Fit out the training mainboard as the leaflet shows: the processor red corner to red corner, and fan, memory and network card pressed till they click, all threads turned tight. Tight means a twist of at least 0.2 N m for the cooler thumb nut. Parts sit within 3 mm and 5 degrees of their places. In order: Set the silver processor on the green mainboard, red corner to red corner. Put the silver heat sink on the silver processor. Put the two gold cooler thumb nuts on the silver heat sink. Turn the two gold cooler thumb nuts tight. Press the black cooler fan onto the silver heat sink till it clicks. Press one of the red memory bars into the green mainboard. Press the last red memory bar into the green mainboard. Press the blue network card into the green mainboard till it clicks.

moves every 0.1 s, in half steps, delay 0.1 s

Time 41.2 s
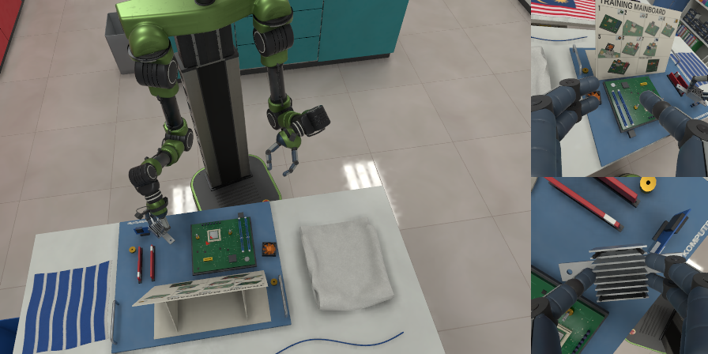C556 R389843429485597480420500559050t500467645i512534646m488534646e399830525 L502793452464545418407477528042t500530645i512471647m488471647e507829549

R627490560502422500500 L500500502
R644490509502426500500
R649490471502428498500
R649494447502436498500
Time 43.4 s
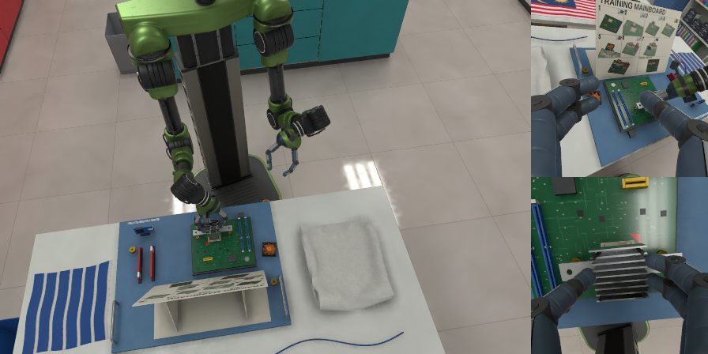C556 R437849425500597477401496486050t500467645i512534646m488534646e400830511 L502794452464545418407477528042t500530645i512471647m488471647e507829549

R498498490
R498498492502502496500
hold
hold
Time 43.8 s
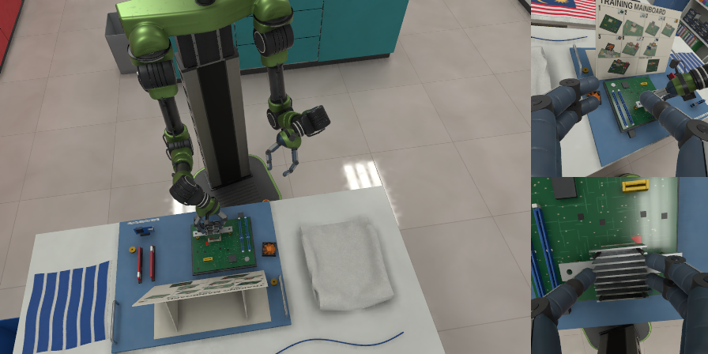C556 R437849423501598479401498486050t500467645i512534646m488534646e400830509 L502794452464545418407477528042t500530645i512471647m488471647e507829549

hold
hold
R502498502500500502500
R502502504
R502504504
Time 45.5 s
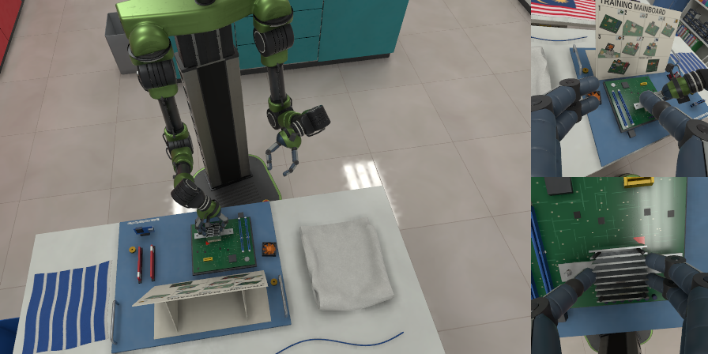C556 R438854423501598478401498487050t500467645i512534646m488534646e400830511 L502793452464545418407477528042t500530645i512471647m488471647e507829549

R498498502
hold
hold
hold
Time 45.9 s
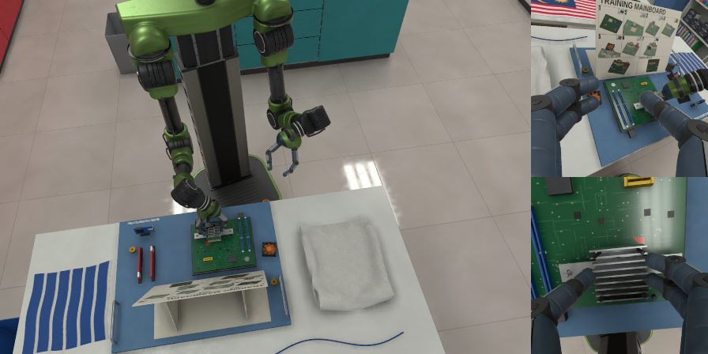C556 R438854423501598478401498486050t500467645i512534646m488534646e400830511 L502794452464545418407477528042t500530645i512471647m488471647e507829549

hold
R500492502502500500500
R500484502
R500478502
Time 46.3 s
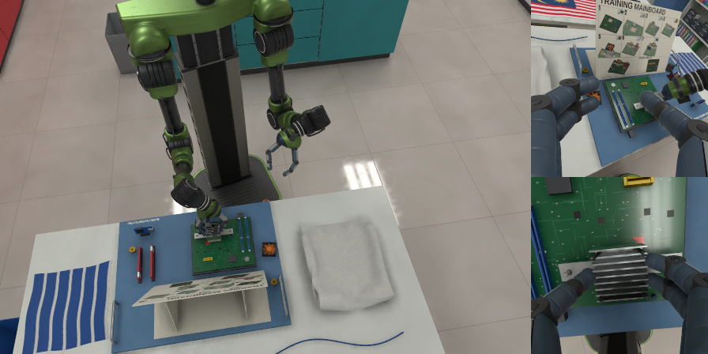C556 R438854423501598479401498487050t500467645i512534646m488534646e400830511 L502794452464545418407477528042t500530645i512471647m488471647e507829549

R500474502
R500474502
R500476502
R500482502
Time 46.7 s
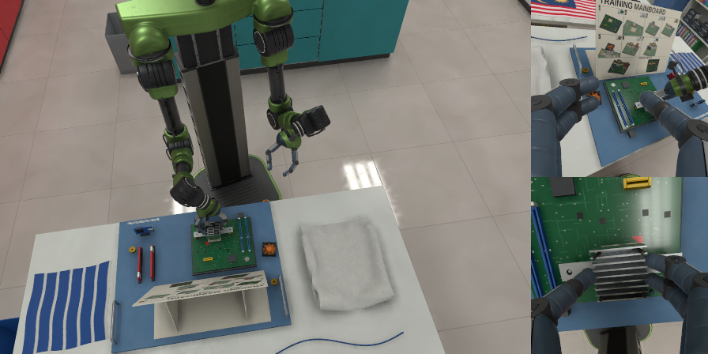C556 R438850424501598479401498486050t500467645i512534646m488534646e400830509 L502794452464545418407477528042t500530645i512471647m488471647e507829549

hold
hold
hold
hold
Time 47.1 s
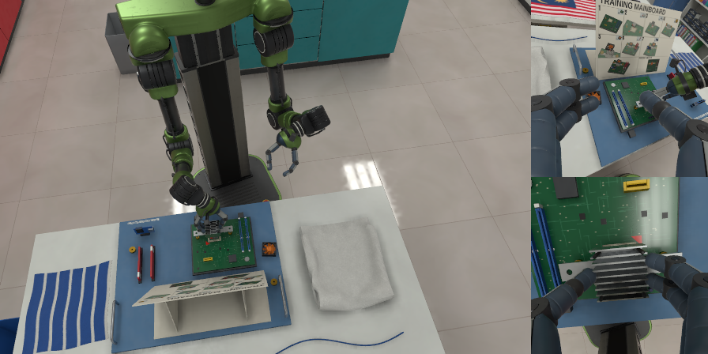C556 R438849424501598479401498486050t500467645i512534646m488534646e400830509 L502794452464545418407477528042t500530645i512471647m488471647e507829549

R498500500
hold
R498504500
R498508500
R498510502
R498510502
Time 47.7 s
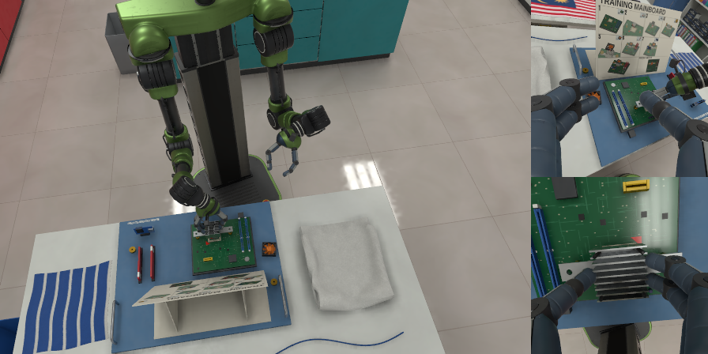C556 R437850423501598479401498486050t500467645i512534646m488534646e400830509 L502794452464545418407477528042t500530645i512471647m488471647e507829549

R500510502498500502500
R500510502
R500512502
R500510502
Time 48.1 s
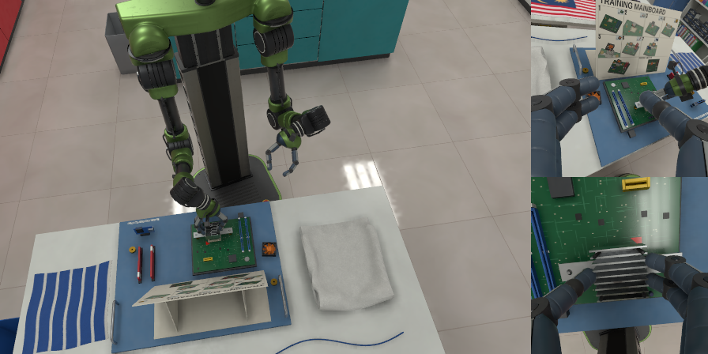C556 R437852423500598479401497486050t500467645i512534646m488534646e400830510 L502794452464545418407477528042t500530645i512471647m488471647e507829549

R500512502
R500510502
R500512502
R500510502
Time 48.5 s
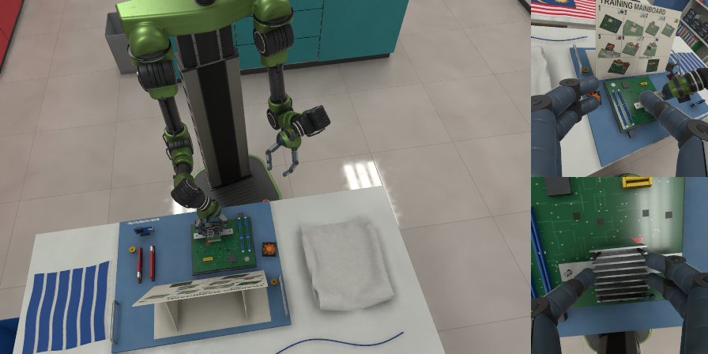C556 R437854423500598478401497486050t500467645i512534646m488534646e400830511 L502794452464545418407477528042t500530645i512471647m488471647e507829549

R498512502
R498514502
R498516502
R498498502
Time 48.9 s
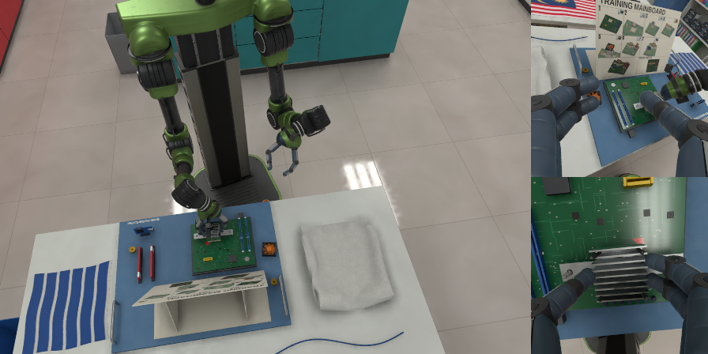C556 R438855423500598478401497486050t500467645i512534646m488534646e400830511 L502793452464545418407477528042t500530645i512471647m488471647e507829549

hold
hold
hold
hold
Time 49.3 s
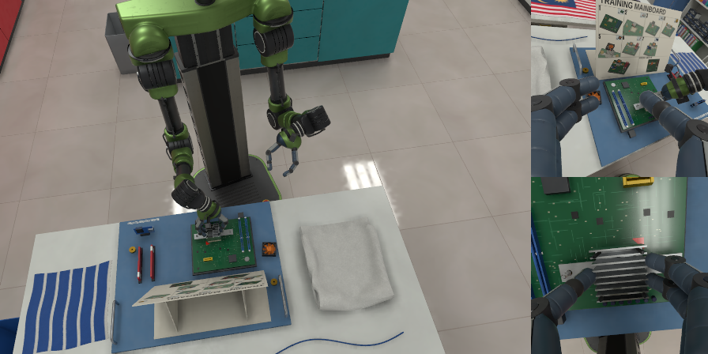C556 R437855423500598479401497486050t500467645i512534646m488534646e400830511 L502794452464545418407477528042t500530645i512471647m488471647e507829549

hold
Rt500515497i500486498m500487498
Rt500504499i500496499m500496499
R500496502t500499500i500501500m500501500
Rt500498500i500502500m500502500
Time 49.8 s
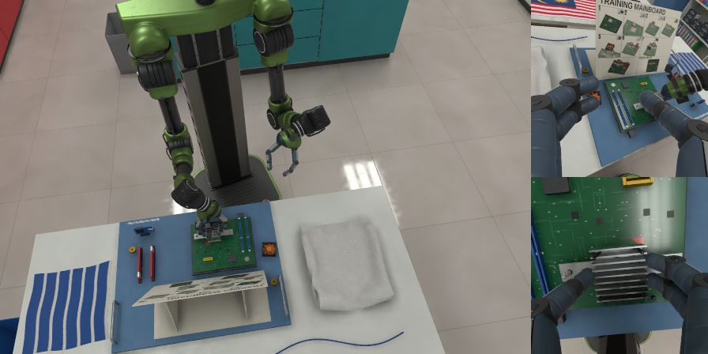C556 R437855423500598479401497486052t500466645i512535647m488535646e400830511 L502794452464545418407477528042t500530645i512471647m488471647e507829549

R500492502t500497500i500503500m500503500
R500490502t500495500i500504500m500504500
R498482502t500493500i500506500m500506500
R498472502m500504500
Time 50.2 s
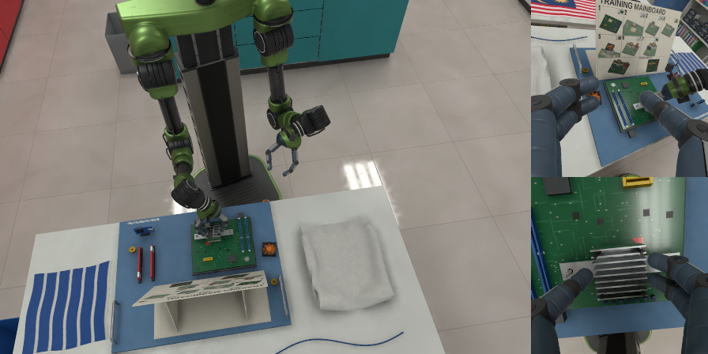C556 R437854423500598478401497486060t500461645i512538647m488538646e400830511 L502794452464545418407477528042t500530645i512471647m488471647e507829549

R500442502494502502500
R500416502484504506500i500501500
R502408502464510513500
R504418502444516521500
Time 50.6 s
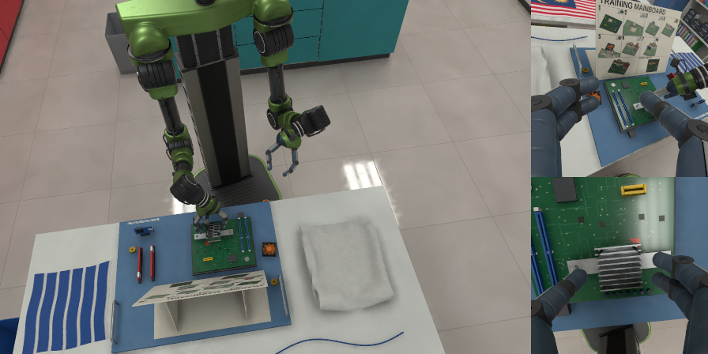C556 R437844423498596473401495488067t500457645i512542647m488541646e400830510 L502794452464545418407477528042t500530645i512471647m488471647e507829549

R504432500429522527500
R504440494425522529500
R502448480431520527500
R505458470444516523500
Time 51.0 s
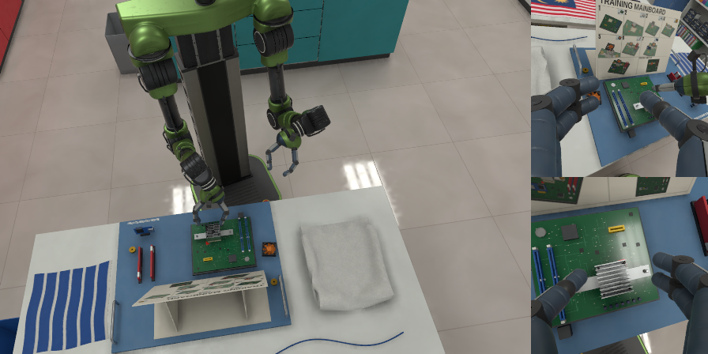C556 R438832421480578440402479505067t500457645i512542647m488541646e397830521 L502793452464545418407477528042t500530645i512471647m488471647e507829549

R502474474462510513500
hold
hold
hold
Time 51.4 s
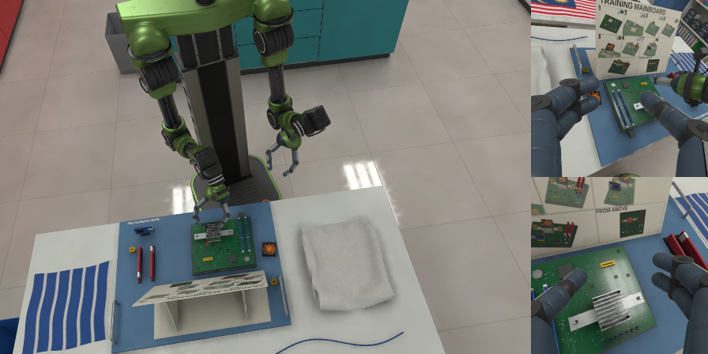C556 R438828417471562427405474516067t500457645i512542647m488541646e395830523 L502794452464545418407477528042t500530645i512471647m488471647e507829549

hold
R500498502
R500496502 L500496502
R500484502e502486498 L500484502e500486500
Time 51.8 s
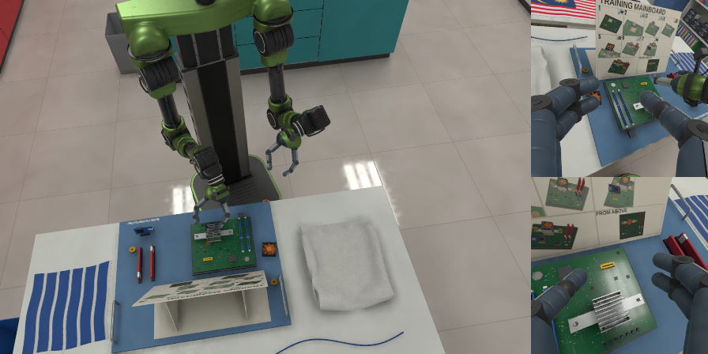C556 R438827417471562427405474516067t500457645i512542646m488541646e395830523 L502794452464545418407477528042t500530645i512471647m488471647e507829549

R498468502e500470498 L500468502e500470500
R498450502e502454496 L498450502e500454498
R498438502e504448494 L498438502e504448494
R500436502e504448492 L498436502e504446492
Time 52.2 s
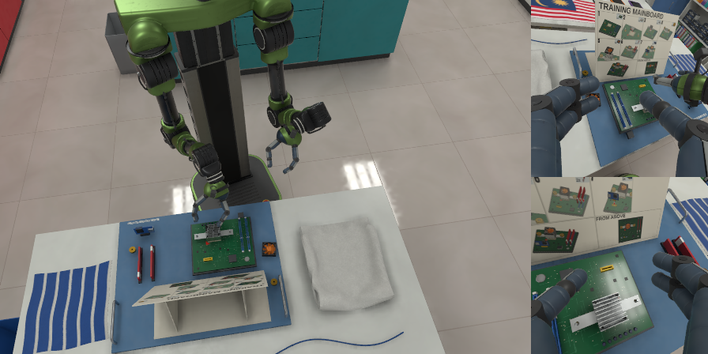C556 R438820417471562427405474516067t500457645i512542646m488541646e395824523 L502787452464545418407477528042t500530645i512471647m488471647e507823549

R500440500e504448494 L500440502e502446494
R500446502e502448498 L500446502e500448498
R498448502e500448500 L500448502e500448500
R498450502e500448500 L498450502e498448502
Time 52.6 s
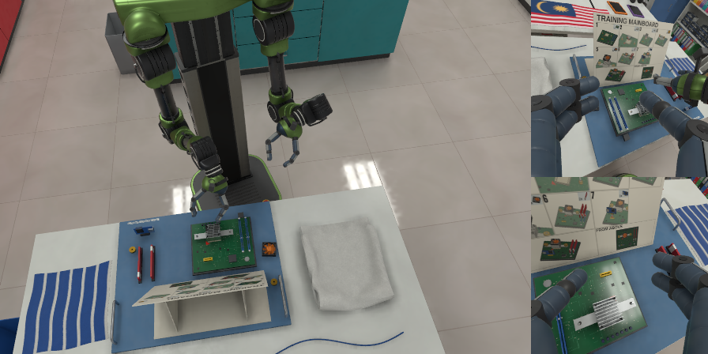C556 R438811417471562427405474516067t500457645i512542646m488541646e396815522 L503777452464545418407477528042t500530645i512471647m488471647e507814548

R498450502e500448500 L498448502e498448502
R500448502e500448498 L498448502e500448500
R500448502e500448498 L498448502e500448500
R500452502e500448500 L500452502e498448504
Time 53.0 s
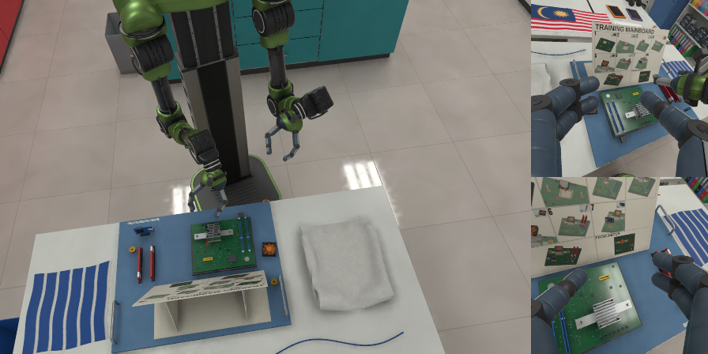C556 R438802417471562427405474516067t500457645i512542647m488541646e396806523 L502768452464545418407477528042t500530645i512471647m488471647e507805548

R500464502e496452504 L500464502e496454508
Re496468504 Le496470508
R498492502
hold
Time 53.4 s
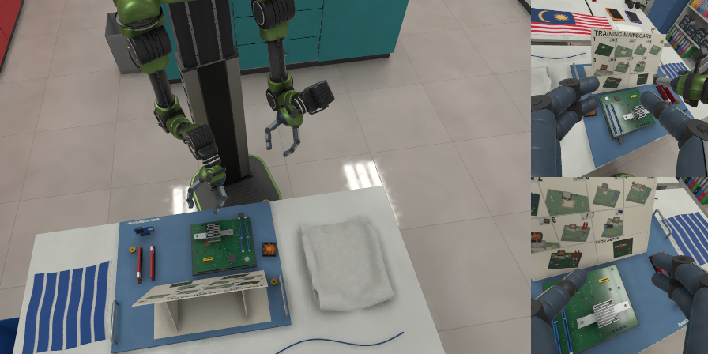C556 R438798417471562427405474516067t500457645i512542646m488541646e395800523 L502764452464545418407477528042t500530645i512471647m488471647e507799550

hold
hold
hold
hold
B500497496
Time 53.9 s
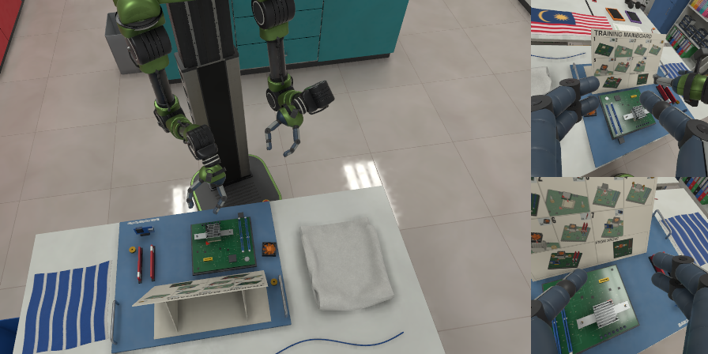C556 R438798417471562427405474516067t500457645i512542646m488541646e395800523 L502764452464545418407477528042t500530645i512471647m488471647e507799549

B500491485
L496498502 B499481469
R494500500500500500500 B499472453
B498464441
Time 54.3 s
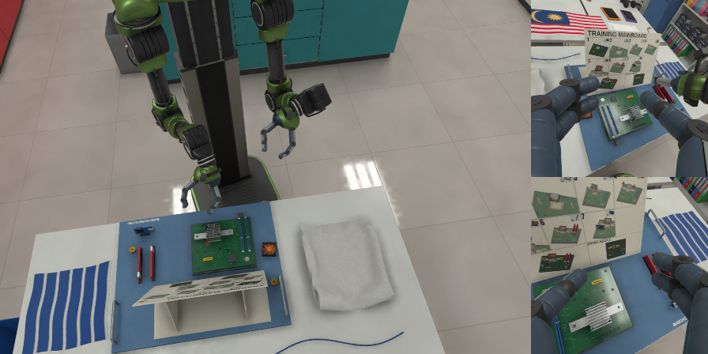C556 R426797416466561429406473521067t500457645i512542647m488541646e386800525 L493764448459545421409476533042t500530645i512471647m488471647e499799542

B498458431
B497454426
R498498504 B496454424
B496455426
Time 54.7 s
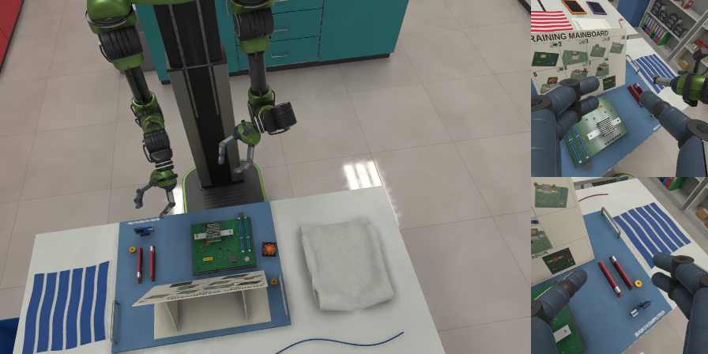C556 R380798416453562437412474539067t500457645i512542647m488541646e363800532 L452764434445546430417477551042t500530645i512471647m488471647e477799525

B497459431
B498465441
B498472453
B499481468
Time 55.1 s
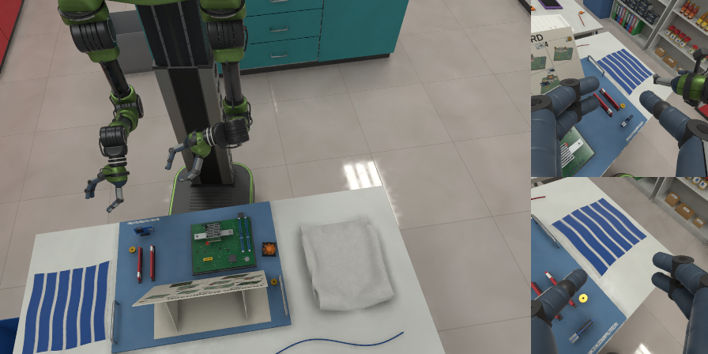C556 R339798426443562446421474555067t500457645i512542646m488541646e345800541 L412764430433546441428477565042t500530645i512471647m488471647e457799515

B500491484
hold
hold
hold
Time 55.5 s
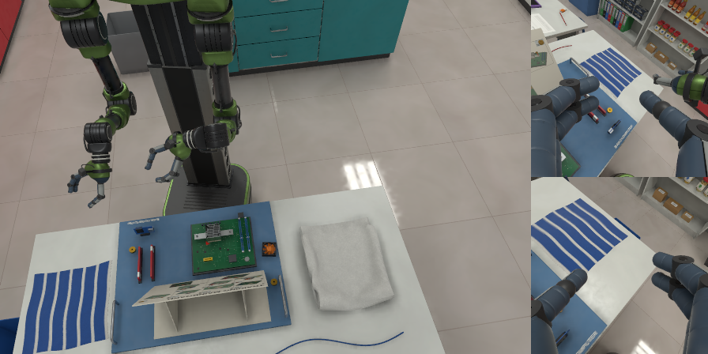C556 R331798429440562449423474558067t500457645i512542647m488541646e342800543 L404764430430545444430477568042t500530645i512471647m488471647e453799514

hold
hold
hold
hold
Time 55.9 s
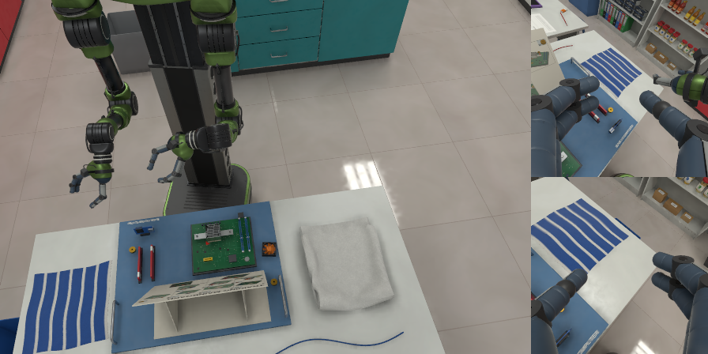C556 R331798429440562449423474558067t500457645i512542647m488541646e342800543 L404764430430545444430477568042t500530645i512471647m488471647e453799514

hold
hold
R514526490504504492500t500507500i500493500m500493500 L528514487508486500500
R526558478508510482500t500512500i500488500m500488500 L557530469518472500500
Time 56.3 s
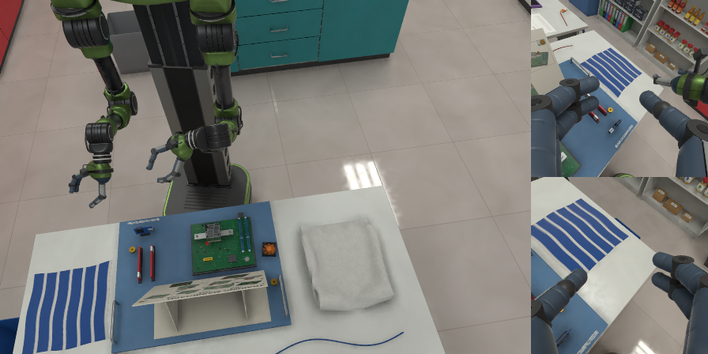C556 R331798429440562449423474558067t500457645i512542647m488541646e342800542 L405764430430545444430477568042t500530645i512471647m488471647e453799514

R543594465515520466500t500511500i500488500 L589548448530452501500
R553614457519528454500t500506500i500496500m500496500 L609558436538440501500
R559624451525534444500i500498500m500498500 L621566428544430503500
R561628449527538436500t500506499i500495499m500495499 L627568426548426505500
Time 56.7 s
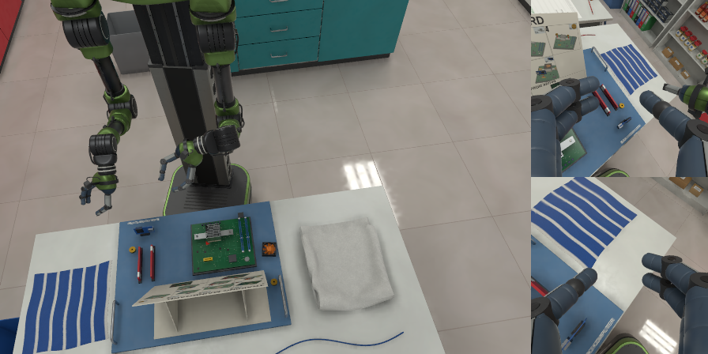C556 R338814423448577462426483565046t500469645i512531647m488531647e344800533 L420772421446556437416466542042t500530645i512471647m488471647e455800517

R559630449529540433500t500514497i500489498m500489498 L627568426548422509500
R557630451529540433500t500503500i500497500m500498500 L627568424548420511500
R553634453527538436500t500495501i500503501m500503501 L625568424546418513500
R547632459523534442500i500505501m500505501 L625568424544418515500
